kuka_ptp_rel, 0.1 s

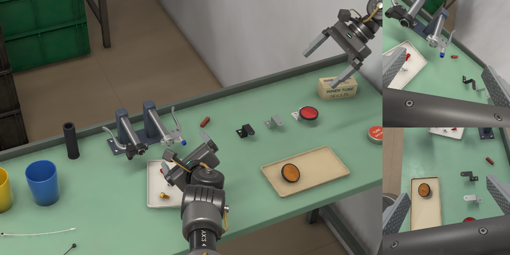R joints 162 20 112 117 71 32 -79, 410 -473 294, 56 48 -68, 75 -64 17, 110. L joints 93 10 -95 87 -19 -20 -46, 661 -151 201, 55 -76 -36, -58 -65 50, 110. Torso joints 617. Camera 252 867 1305, 26 -68 -68, -93 -36 0

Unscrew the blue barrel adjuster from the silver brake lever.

R: PTP_REL {A1 0.02, A2 -0.05, A3 -0.03, A4 0.06, A5 0.00, A6 -0.01, A7 -0.03}
L: PTP_REL {A1 -1.19, A2 -2.12, A3 0.28, A4 -3.68, A5 1.16, A6 0.90, A7 -0.15}
